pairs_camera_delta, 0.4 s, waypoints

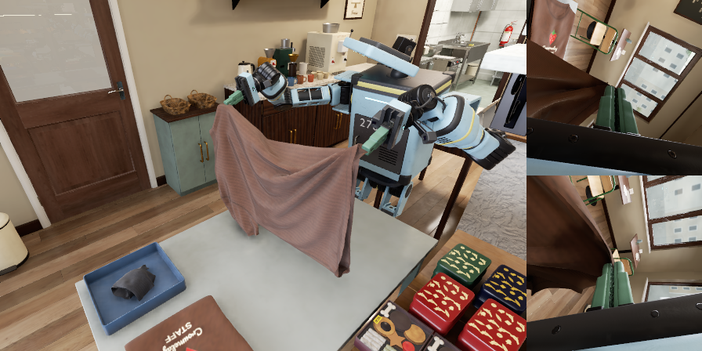R -126 -260 1044, -70 62 -34, -28 -69 -67, 2. L 243 -64 672, -72 60 -34, -13 -60 -79, 3. Base. Camera 1649, 0 -86 -51

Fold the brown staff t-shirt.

R: position x=-20 y=-37 z=-43 rotation rx=-5.1 ry=-3.6 rz=+5.9 grip=-1 | L: position x=-21 y=-37 z=-43 rotation rx=-2.9 ry=-6.1 rz=+5.9 grip=+2 | base forward=+0 left=+0 turn_left=+0.0
